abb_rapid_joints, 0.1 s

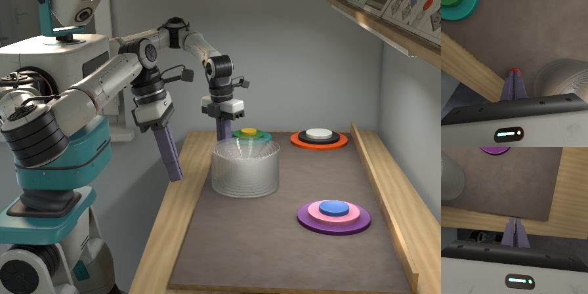R joints 91 63 -70 134 -88 100 -111, 376 -240 171, 25 0 -97, 1 -100 0, 5. L joints 105 50 -111 112 -88 79 -69, 432 234 55, 3 5 -100, 78 -63 0, 3. Torso joints 385. Base. Camera 597 -1339 603, -11 94 -32, 99 11 -2
T_ROB_R: MoveAbsJ [91.1,63.4,-69.6,133.5,-88.3,100.0,-111.2], vmax, fine, tool0;
T_ROB_R: g_MoveTo 5.4;
T_ROB_L: MoveAbsJ [104.6,49.8,-111.0,112.1,-87.9,78.8,-68.6], vmax, fine, tool0;
T_ROB_L: g_MoveTo 2.8;
Set_torso [384.7];
Set_base [0.0,0.0,0.0];

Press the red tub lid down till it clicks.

T_ROB_R: MoveAbsJ [91.1,63.3,-69.6,133.5,-88.3,100.0,-111.2], vmax, fine, tool0;
T_ROB_R: g_MoveTo 7.7;
T_ROB_L: MoveAbsJ [106.2,47.7,-112.2,115.5,-93.2,80.9,-62.3], vmax, fine, tool0;
T_ROB_L: g_MoveTo 42.8;
